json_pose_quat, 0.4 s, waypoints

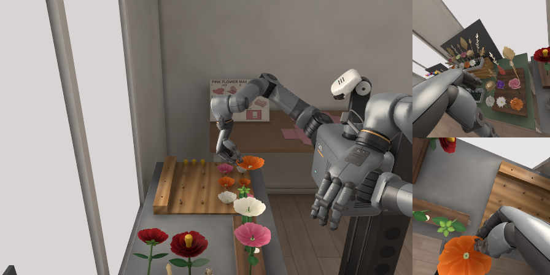R 436 -73 280, -68 32 -66, 62 -23 -75, 0, tips 17 39 124, 24 53 125, 6 53 125, -13 41 60. L 299 478 472, 1 0 -100, -82 -58 -1, 96, tips 17 13 122, 29 -106 123, 6 -107 125, -18 -107 121. Base. Camera 594 1067 910, -3 -91 -42, -100 4 -1
{"right": {"position": [0.436, -0.073, 0.280], "rotation": [0.355, -0.754, -0.510, 0.211], "gripper": 0.000, "thumb": [0.017, 0.039, 0.124], "index": [0.024, 0.053, 0.125], "middle": [0.006, 0.053, 0.125], "ring": [-0.013, 0.041, 0.060]}, "left": {"position": [0.299, 0.478, 0.472], "rotation": [0.003, -0.888, 0.461, -0.001], "gripper": 0.096, "thumb": [0.017, 0.013, 0.122], "index": [0.029, -0.106, 0.123], "middle": [0.006, -0.107, 0.125], "ring": [-0.018, -0.107, 0.121]}, "base": [0.000, 0.000, 0.000]}

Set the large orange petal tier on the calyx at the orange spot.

{"right": {"position": [0.453, -0.042, 0.272], "thumb": [0.018, 0.045, 0.122], "index": [0.024, 0.049, 0.124], "middle": [0.006, 0.050, 0.124]}}
